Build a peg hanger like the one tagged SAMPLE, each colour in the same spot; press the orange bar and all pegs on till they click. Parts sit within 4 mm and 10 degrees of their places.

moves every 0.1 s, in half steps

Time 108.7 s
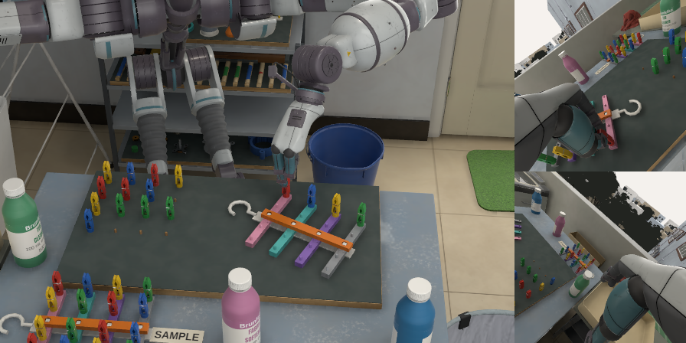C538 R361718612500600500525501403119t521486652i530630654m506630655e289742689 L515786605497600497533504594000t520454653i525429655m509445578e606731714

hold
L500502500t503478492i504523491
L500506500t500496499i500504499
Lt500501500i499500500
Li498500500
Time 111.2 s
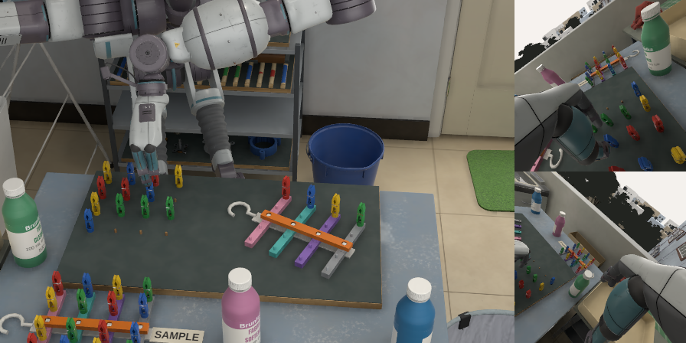C538 R361718612500600501525501403119t521486652i530630654m506630655e289742689 L440783608501600501493499600017t521468653i523416655m509446592e548708666

hold
hold
L500518500t500498500i500501500
L499534501t500495500i500504500
L500534500t500495500
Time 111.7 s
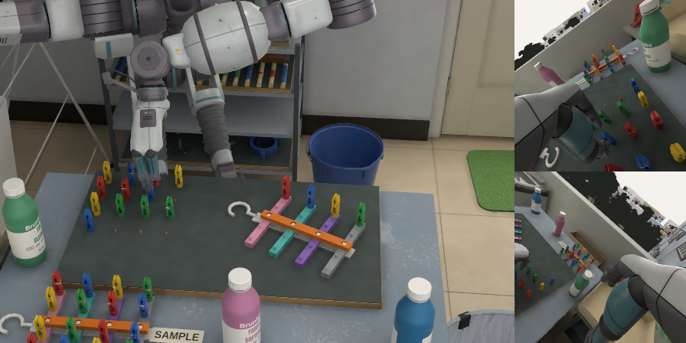C538 R361718612500600501525501403119t521486652i530630654m506630655e289742689 L440788608501600500494500600013t521465653i523418655m509446592e548710665

L501522499t500495500i500504500
L500510500t500496500i500504500
Lt500496500i500504500
Lt500496500i501504500
Lt500496500i501504500
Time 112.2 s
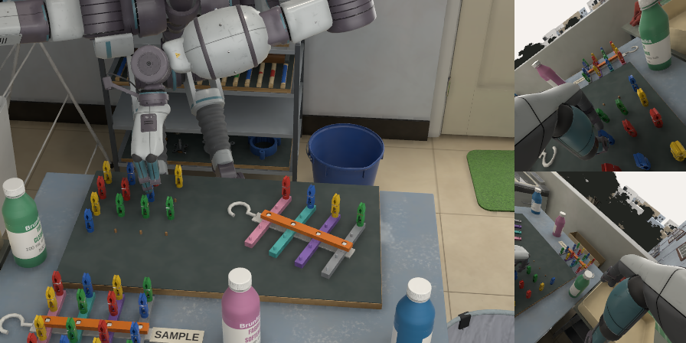C538 R361718612500600501525501403119t521486652i530630654m506630655e289742689 L440790608501600500494500600003t522459653i524423655m509446592e548711664

Lt500496500i501504500
Lt500496500i500504500
Lt500496500i500504500
L500494500t500498499i500502499
L500482500t501491497i502508497m500500498e498484507
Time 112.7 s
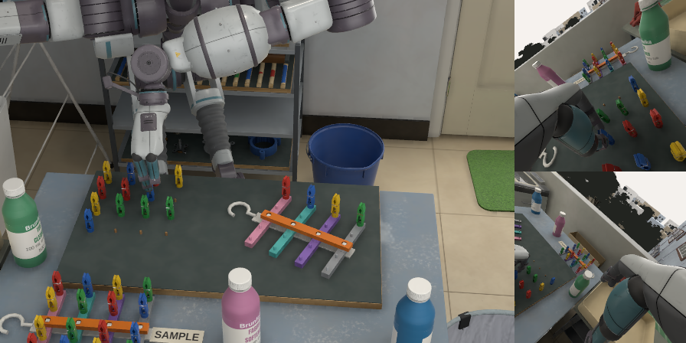C538 R362718612500600501525501403119t521486652i530630654m506630655e289742689 L440789608501600500494500600000t522456653i524427655m509446592e548711664

L516474496500502500500t501485494i502515494m500501496
L545472487500504500500t502483494i503516494
L580476476500508500500m500500496
L601484469499510501500m500500496e590512549
L611490468499512501500m500500496e588516554
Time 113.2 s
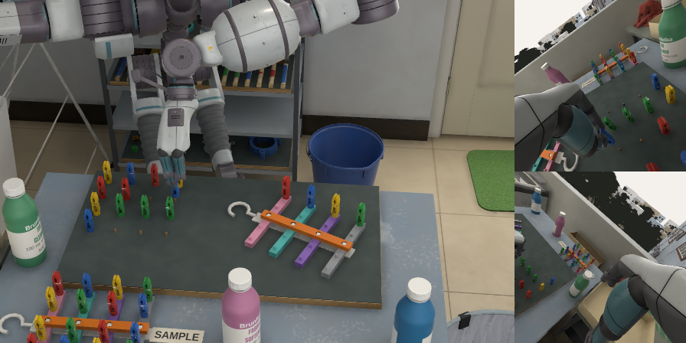C538 R362718612500600501525501403119t521486652i530630654m506630655e289742689 L458783602500600500500500600000t522454652i525428654m509446586e562711672

L612492466499512501500m500500496e587524555
L611494465499510501500e581528555
L611496465499510501500m500500496e574532553
L612498466499512501500e567528555
L612500466499512501500
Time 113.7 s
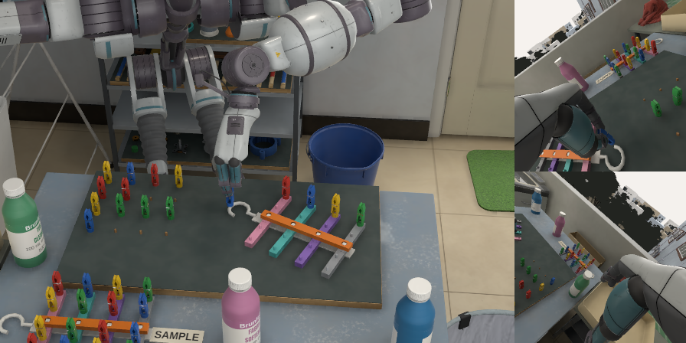C538 R362718612500600500525500403119t521486652i530630654m506630655e289742689 L488781592499600499511501599000t522454652i525428654m509446581e583718687

L612498466497510500500t502485495m500499498
L611500468499510499500e547530546
L611502465500512500500e542528543
L611502465499512501500m500499499e535530536
L611502465497510500500e532526536
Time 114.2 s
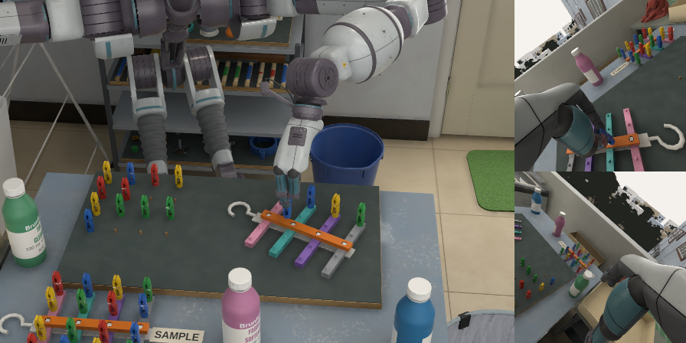C538 R361718612500600500525500403119t521486652i530630654m506630655e289742689 L518781582499600498522502597000t522454653i525428654m509445579e596726699

L612502466497510500500e528526532
L608504468497510500500e522530523
L602504468497510500500e517526517
L587506472500510500500
L567506480500506500500
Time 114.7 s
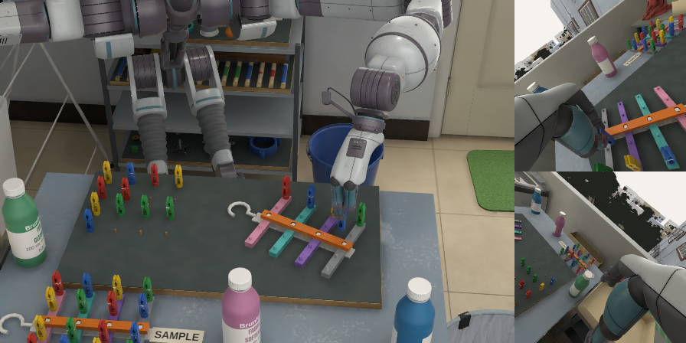C538 R362718612500600500525500403119t521486652i530630654m506630655e289742689 L545782574498600497531504595000t522454653i525428654m509445578e602733704

L541508488499504499500
L518502493
hold
L499500501
hold
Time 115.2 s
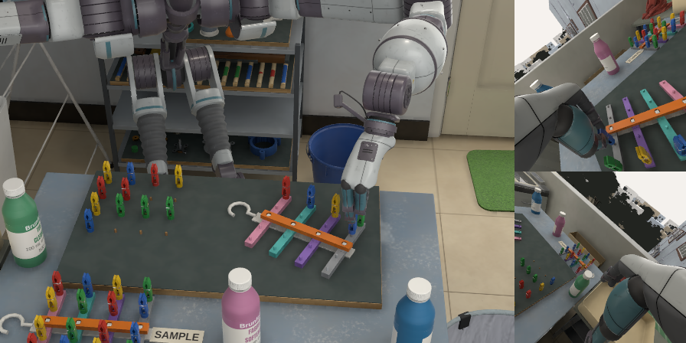C538 R361718612500600501525501403119t521486652i530630654m506630655e289742689 L549783573499600496533504594000t522454653i525428654m509445578e602735705

hold
L500502503
L500502506499500501500
L501504504
L501506501
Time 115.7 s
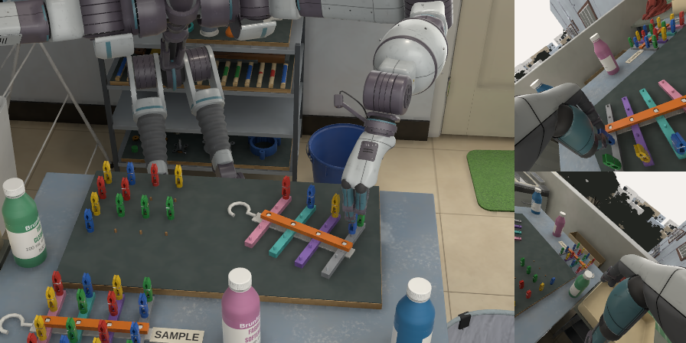C538 R362718612500600501525501403119t521486652i530630654m506630655e289742689 L549784573498600495533505594000t522454653i525428654m509445578e603736706

L500514500
L500520500
L500516500
hold
hold
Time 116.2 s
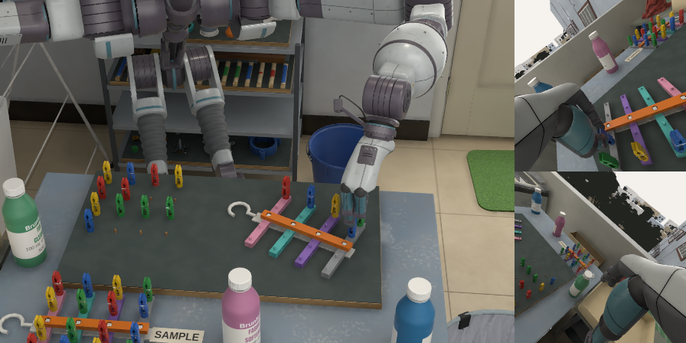C538 R361718612500600500525500403119t521486652i530630654m506630655e289742689 L549786574498600495533505594000t522454653i525428654m509445578e603737706

hold
L503506500t503481493i502519493
L503512500t505470487i505529487m500500501
L504522499t506467485i506532485e500500500
L506530497i507533484
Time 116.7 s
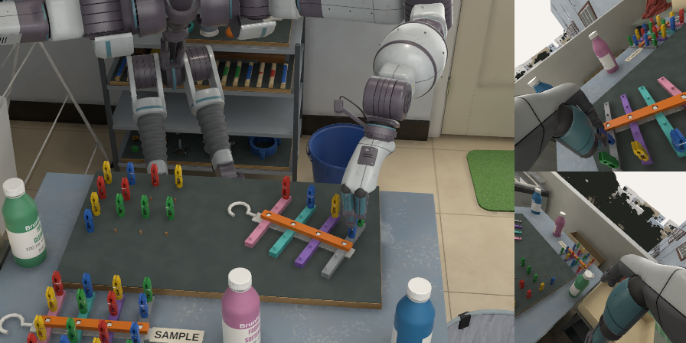C538 R361718612500600500525500403119t521486652i530630654m506630655e289741689 L549787573498600495533506594000t522453652i524428654m509445579e603737706

L506532497
L504528499t504468485m500500499
L501510499503500500500
L500494500
L500492500
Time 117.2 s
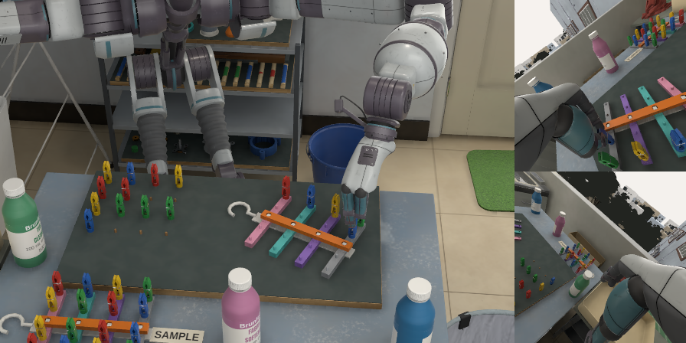C538 R362718611500600501525501403119t521486652i530630654m506630655e289741689 L549787573498600496533505594000t521453652i524428654m509445578e603737706

L500492500
hold
hold
hold
hold
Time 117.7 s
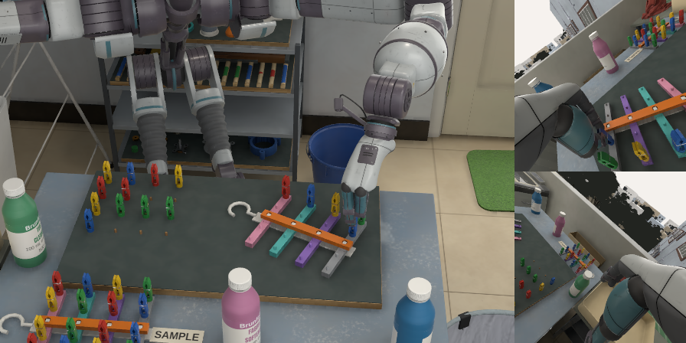C538 R362718612500600501525501403119t521486652i530630654m506630655e289741689 L549786574498600496533505594000t521453652i524428654m509445578e603737706

hold
hold
L500502500t503476490i504524490
L500504500t501493498i501507498
L500504500t500501500i500499500
hold
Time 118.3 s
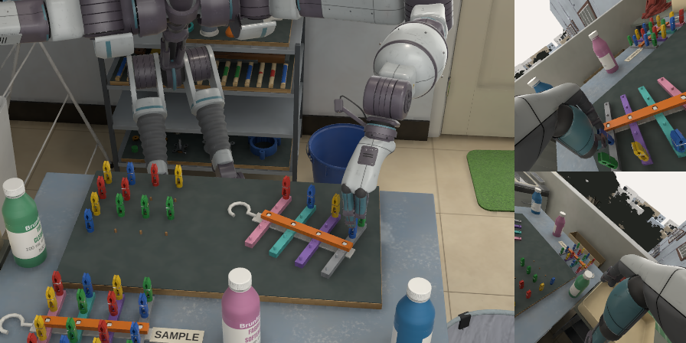C538 R362718612500600501525501403119t521486652i530630654m506630655e289741689 L549787573498600496533505594000t521455652i524426654m509445578e603737706

L500498500
L500494500t500500499i500500499
L500484500t501503500i500497500
L494474503t501510500i499492500m500500502
L469478514500498500500t501514501i499488501m500501509e497480503
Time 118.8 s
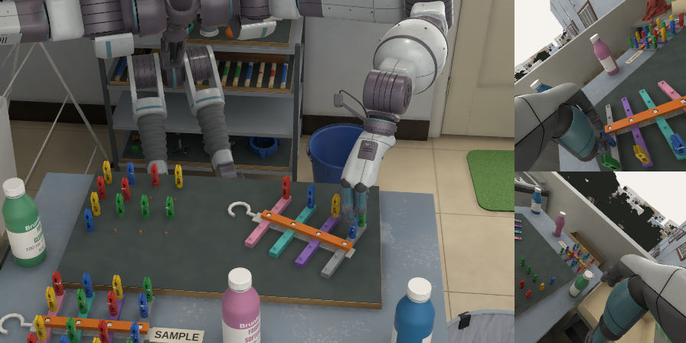C538 R362718612500600501525501403119t521486652i530630654m506630655e289741689 L548783574498600495532505594008t521461652i523420654m509445579e603736706

L437488527500494500500t500510501i499492501m500499509e494472500
L409492538501490499500i499497500m500500507
L393492545503488500500i500501500
L389496546503488500500m500500503e483468486
L389498546503488500500i500501500
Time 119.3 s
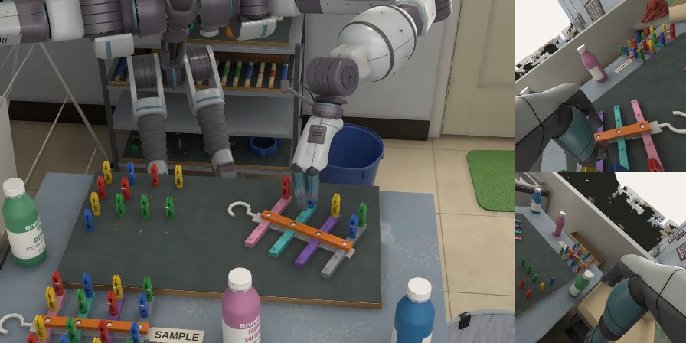C538 R362718612500600501525501403119t521486652i530630654m506630655e289742689 L522781585499600496523504597018t521469653i523415655m509445589e601729705

L390498548503488500500m499500503
L390500548503488500500e468468467
L389498546503488500500m500500502e461466460
L388500548503488500500m500500502e455468454
L388500548501488499500e448466450
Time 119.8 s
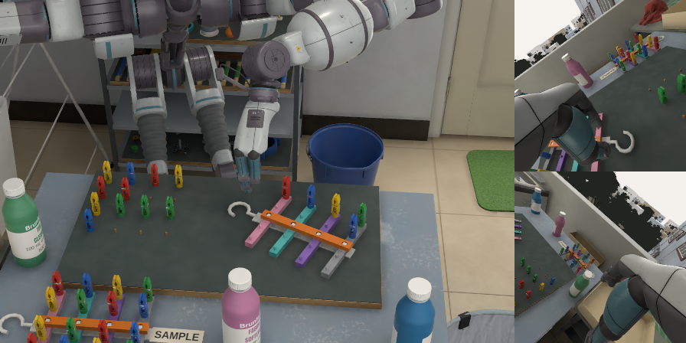C538 R362718612500600501525501403119t521486652i530630654m506630655e289742689 L492781599499600498511502599018t521469653i523415655m509445592e592720695

L389502546501488499500e443466447
L389502546503490500500e437464447
L390502548503490500500e427462445
L389502549503488500500e419464442
L389502546503488500500e412470441
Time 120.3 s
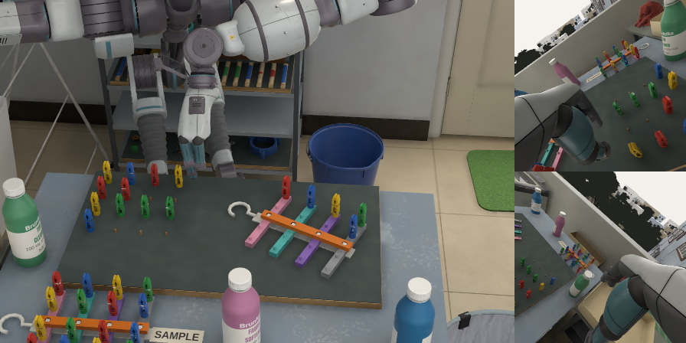C538 R362718612500600501525501403119t521486652i530630654m506630655e289742689 L462781613500600499499501600018t521469653i523415655m508445593e573710681

L395504544501488499500e410470445
L406506541501490499500e416494445
L427506531501492499500e437520450
L449510522503494500500e458522463
L474506511
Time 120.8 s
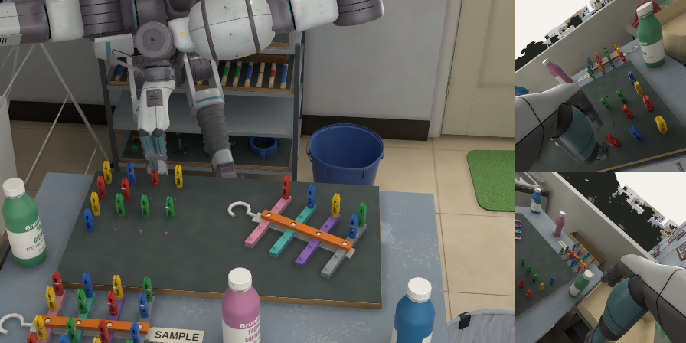C538 R361718611500600501525501403119t521486652i530630654m506630655e289742689 L442783621500600501491499600018t521469653i523415655m508445593e554710667

hold
hold
L500500500
hold
hold
